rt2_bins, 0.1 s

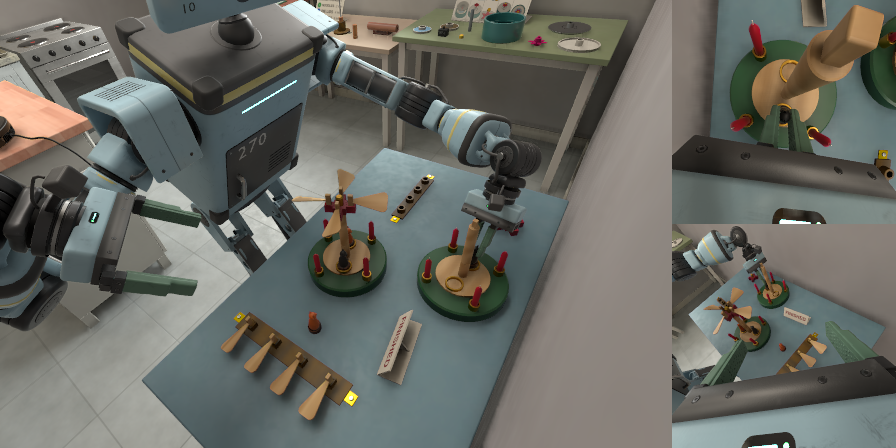R 379 -383 381, 51 62 -59, 77 -64 -1, 110. L 635 72 91, -4 -45 -89, -99 12 -1, 13. Base. Camera 740 -487 700, -48 53 -70, 80 59 -10

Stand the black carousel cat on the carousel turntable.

0 128 128 128 128 128 128 0 128 128 130 128 129 129 182 128 128 128
